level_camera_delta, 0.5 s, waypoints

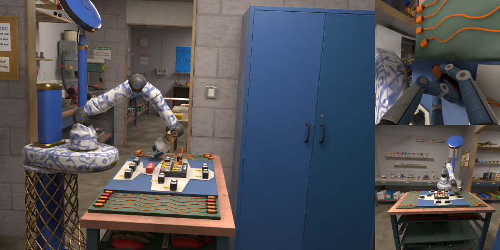R -181 506 2047, -56 69 46, 53 73 -44, 24, tips 0 29 102, 13 4 149, -15 6 149. Base. Camera 555, 1 15 99, 100 -4 0

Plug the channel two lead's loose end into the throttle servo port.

R500500500500500500484t500500500i488498494m514496493 B500500500
